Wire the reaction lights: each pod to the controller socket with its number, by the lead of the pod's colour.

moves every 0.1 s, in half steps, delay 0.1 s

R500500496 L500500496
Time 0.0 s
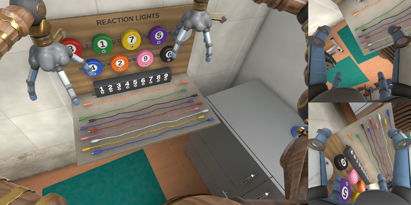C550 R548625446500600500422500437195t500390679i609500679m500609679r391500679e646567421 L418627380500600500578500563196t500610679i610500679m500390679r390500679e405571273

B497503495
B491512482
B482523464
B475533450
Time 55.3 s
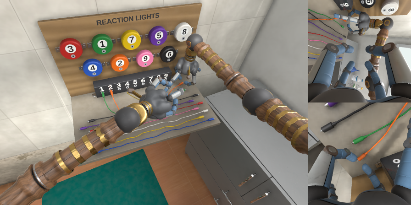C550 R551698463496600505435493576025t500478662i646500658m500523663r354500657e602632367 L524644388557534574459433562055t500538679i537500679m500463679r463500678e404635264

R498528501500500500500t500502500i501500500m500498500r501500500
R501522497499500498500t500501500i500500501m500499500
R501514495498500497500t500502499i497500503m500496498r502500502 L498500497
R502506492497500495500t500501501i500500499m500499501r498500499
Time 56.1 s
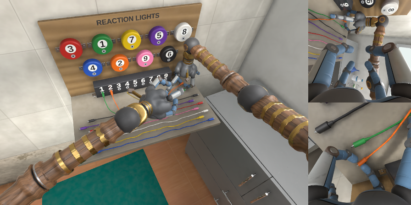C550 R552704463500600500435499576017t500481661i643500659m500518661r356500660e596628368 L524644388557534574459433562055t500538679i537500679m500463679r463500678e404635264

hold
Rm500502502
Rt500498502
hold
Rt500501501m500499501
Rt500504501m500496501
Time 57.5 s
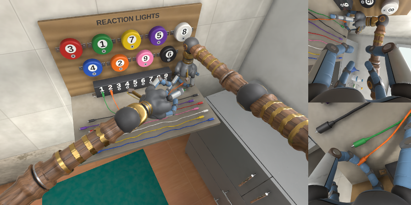C550 R552704463500600500435500576007t500487662i644500660m500514662r360500663e595627368 L524644388557534574459433562055t500538679i537500679m500463679r463500678e404635264

R500490496i492500506r504500503
R501476495i492500506r501500501
R502460492i492500505e525492506
R501444483i492500505e535494505
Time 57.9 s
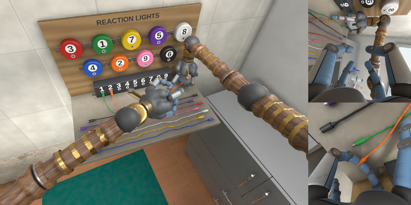C550 R552700462500600500435500576007t500487662i632500668m500513662r371500671e596627368 L524644388557534574459433562055t500538679i537500679m500463679r463500678e404635264

R501432474i493500504r501500500
R502426460497496502500i492500504
R500422444493492504500
R496422435491492505500i494500503r505500503
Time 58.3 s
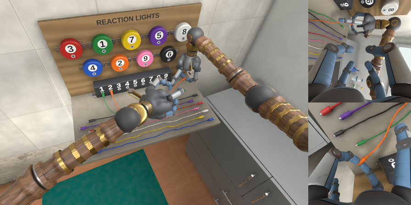C550 R553685456499600499434500575007t500487662i623500674m500513662r372500671e604629368 L524644388558534574459433562055t500538679i537500679m500463679r463500678e404635264

R495422429491490505500i494500503r507500504e539508495
R494420427491490505500e550492503
R494422427490490506500e562474510
R495424426490490506500r503500501e568460513
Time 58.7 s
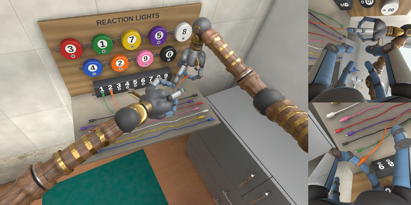C550 R552668441495600495428500570007t500487662i617500677m500513662r378500675e613631367 L524644387558534574459433562055t500538679i537500679m500463679r463500678e404635264

R494432427490490506500e567456511
R487464427490490506500r503500501e560470504
R480498431488490507500r504500501e552484497
R477526442491490508500e548492495
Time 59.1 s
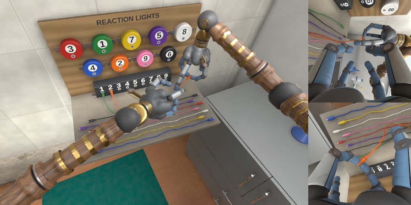C550 R550657427492599491424500565007t500487662i616500677m500513662r381500676e626624368 L524644387558534574459433562055t500538679i537500679m500463679r463500678e404635264

R478540455492492507500e541494494
R485530471e533490497
R492512486e525488499
R497504495
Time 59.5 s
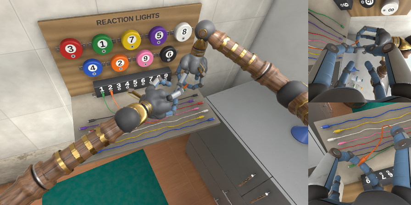C550 R546663417489598486421500561007t500487662i616500677m500513662r385500677e632622368 L524644388557534574459433562055t500538679i537500679m500463679r463500678e404635264

hold
hold
hold
L508506509
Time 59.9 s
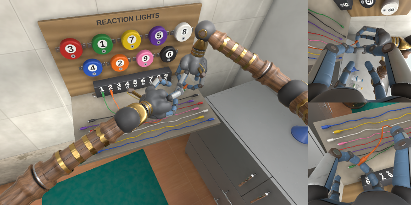C550 R546664417489598485421500561007t500487662i616500677m500513662r384500677e633621368 L524644388557534574459433562055t500538679i537500679m500463679r463500678e404635264

L520512525t500497500i497500500m500502500r502500500
L535522547t500491500i491500500m500508500r508500500
L544528562500498500500t500488500i488500500m500511500r511500500
L548532565t500489500i492500500m500511500r511500500e571530581
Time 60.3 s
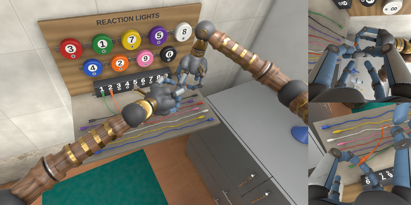C550 R546663417489598485421500561007t500487662i616500677m500513662r384500677e633621368 L530648395558534574459433562045t500532679i532500679m500467679r467500679e408636271

L544532558t500494500i494500500m500505500r505500500e568526571
L533534541t500499499i498500499r501500499e558522554
L520534525t500496498i492500497m500505498r505500498e547522540
L511532514t500499500i498500500m500502500r502500500e538520529
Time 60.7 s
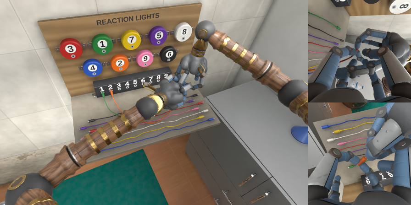C550 R546664417489598485421500561007t500487662i616500677m500513662r384500677e633621368 L539655407557534574459433562030t500524679i525500679m500475679r474500678e419640283

L506530510e533516524
L503520505500500500500r500500501e528512520
L501510502
L499504498
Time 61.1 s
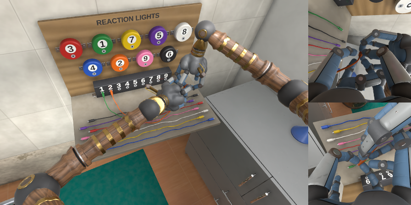C550 R546663417489598485421500561007t500487662i616500677m500513662r384500677e633621368 L540660410557534575459433562027t500523679i523500679m500476679r476500679e422644284

hold
hold
Lt500497500i497500500m500503500r502500500
Lt500495500i494500500m500505500r505500500
Lt500495500m500505500
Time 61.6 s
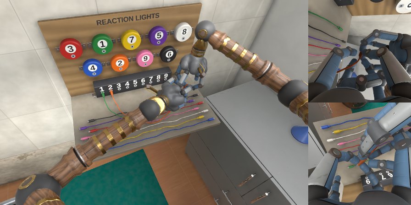C550 R546664417489598485421500561007t500487662i616500677m500513662r384500677e633621368 L541660410557534575459433562025t500521679i522500679m500478679r478500679e423644284

L499500498t500495500i494500500m500505500r505500500
Lt500495500i494500500m500505500r505500500
Lt500495500i494500500m500506500r505500500
Lt500494500i493500499m500506500r505500500
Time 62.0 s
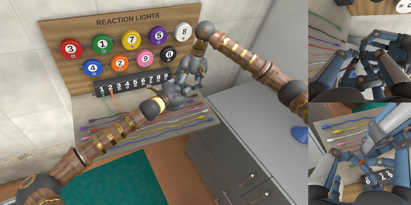C550 R546664417489598485421500561007t500487662i616500677m500513662r384500677e633621368 L541660410557534575459433562012t500515679i515500680m500483679r483500679e423644284

Lt500494500i493500500m500506500r506500500
Lt500499499i493500499m500506499r506500499
Li498500499m500502499r504500499
Lt500494497i492500495m500507496r507500496
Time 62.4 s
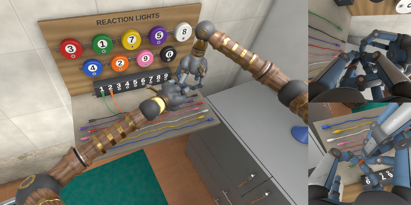C550 R546664417489598485421500561007t500487662i616500677m500513662r384500677e633621368 L541660410557534575459433562005t500512680i510500681m500488680r487500680e423644284

Lt500490496i488500493m500511494r511500494
Rt500507495m499491494 Lt500489496i486500492m500513493r512500493
L499502498t500492496i489500493m500511494r510500494
Li489500494
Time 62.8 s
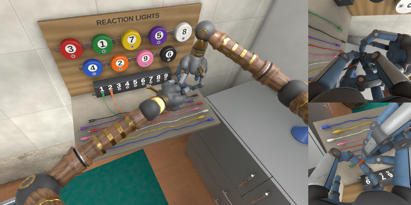C550 R546664417489598485421500561007t500487662i616500677m500513662r384500677e633621368 L541660410557534575459433562002t500510679i510500680m500488680r488500679e423644284

L500502500i488500494r510500494
Lt500491496i487500493m500513493r512500494
Lt500491495i486500492m500514492r513500493
Lt500490494i485500491r514500492
Lm500515491
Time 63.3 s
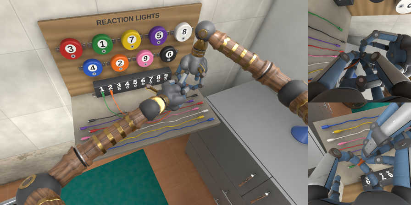C550 R546664417489598485421500561007t500487662i616500677m500513662r384500677e633621368 L541660410557534575459433562002t500509679i509500680m500488680r488500679e423644284

hold
Rt500505496m500493495 Lt500490495m500515492
Rt500502499m500497499
Rt500499500m500501500
Rt500499500m500501500
Rt500498499m500502499
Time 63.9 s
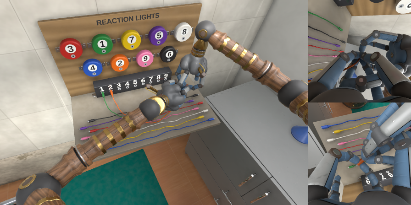C550 R546664417489598485421500561008t500486663i616500677m500514663r384500677e633621368 L541660410557534575459433562002t500509679i509500680m500488680r488500679e423644284

Rt500498499m500503499 Lt500493496i489500494m500511494r510500495
Rt500496500i502500499m500504500r498500499
Rt500497500 L498500497
R501500497i514500492r487500493
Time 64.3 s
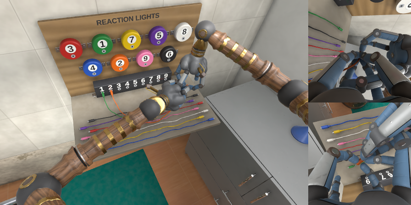C550 R546663417489598485421500561014t500483662i616500677m500517662r384500676e633621368 L541660410557534575459433562002t500509680i510500680m500488680r488500680e423644284

R504496502i517500490m500501501r480500489e518492499
R509490511t500499501i517500490r482500490e523476503
R520474525i515500490r484500489e531448509
R528458535i512500491m500501500r489500492e534426515
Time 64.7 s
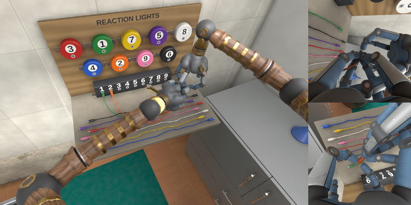C550 R547662419489598485421500561018t500481662i632500668m500519663r366500667e634618369 L541660410557534575459433562002t500509680i510500680m500488680r488500680e423644284

R535440540i509500493r492500493e539406514
R541432538502502499500e537418508 L495500496
R553440519502510496500r498500498e546450496 L485500495498494501500
R563460497505518492500e565462484 L473502493495488503500
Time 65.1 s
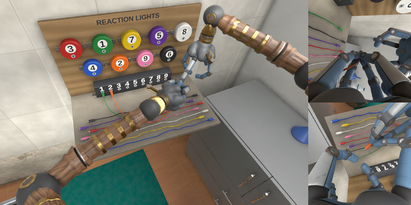C550 R555651427489598486421500561019t500481663i645500658m500520663r356500659e640599372 L541660410557534575459433562002t500509680i510500680m500488680r488500680e423644284

R577480477508526490500i501500499e589466470 L455504487493478504500
R586494465509530488500i502500498e599478460 L440504485491470505500
R589500458509532488500 L431504483491466505500
R583500460510532489500 L427508483494464506500t500491495i487500492m500513492r512500493
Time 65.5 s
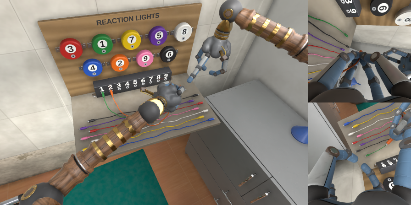C550 R572645424494600493434501575019t500481663i644500659m500520663r354500657e656591367 L531661409544540580451435559002t500509680i510500680m500488680r488500680e425651278

R565498468508524490500 L426508486498464504500i486500492m500515492r513500492
R545500478505516492500 L426508486499464503500t500490494i485500491m500515491r514500492
R521500488 L426508486502462503500
R504500495499504498500 L426510486505462504500
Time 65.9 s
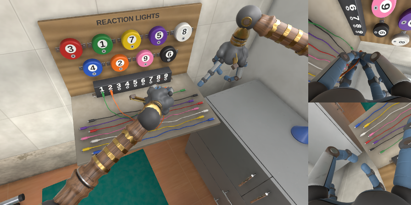C550 R587645418500600500449500586019t500481663i644500659m500520663r354500657e669592360 L515662406521543588439435546002t500509679i509500680m500488680r488500680e429661269

L428510485508464502500
R498500497500500500500 L427510483510464501500
R498500497 L427510483514464501500
L428510485517466501500
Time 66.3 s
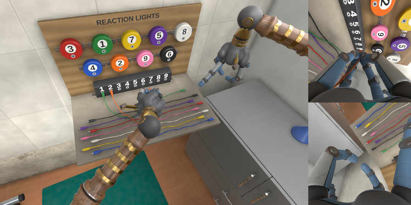C550 R588645417500600500451500587019t500481663i644500659m500520663r354500657e670592359 L501664404500539592431433528002t500509679i509500680m500488680r488500680e437671260

L429512486519468500500
L430512493520470502500
L438510513521476504500
L447508536521484504500
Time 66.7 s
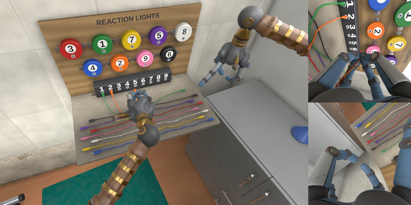C550 R588645417500600500451500587019t500481663i644500659m500520663r354500657e670592359 L483665401474526593428431499002t500509679i509500680m500488680r488500680e446679250

L457506561521492504500
L464506577520496507500
L468504584518500508500
L471502580517502506500
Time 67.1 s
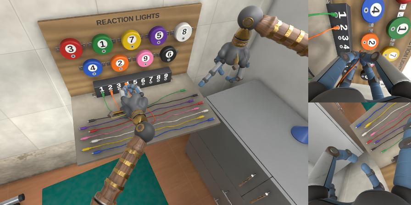C550 R588645417500600500451500587019t500481663i644500659m500520663r354500657e670592359 L472666414466511593431430483002t500509679i509500680m500488680r488500679e450679255

L473500567514502503500
L481500553508500502500
L488500535504500502500
L494500517
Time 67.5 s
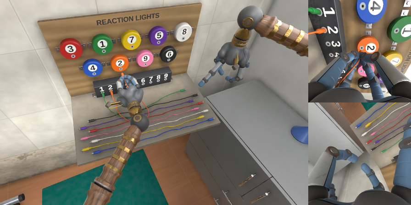C550 R588645418500600500451500587019t500481663i644500659m500520663r354500657e670592359 L467666430466501594433430476002t500509679i509500680m500488680r488500679e449675266

L496498505t500492496i487500493m500513493r512500494
L497500499t500493496i489500494m500511494r510500494
hold
hold
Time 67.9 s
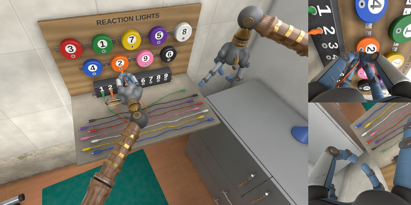C550 R588645417500600500451500587019t500481663i644500659m500520663r354500657e670592359 L466666433466500594434429476002t500509679i509500680m500488680r488500680e448673269

L498500501
L497500502
L496500505
L494500506502502499500
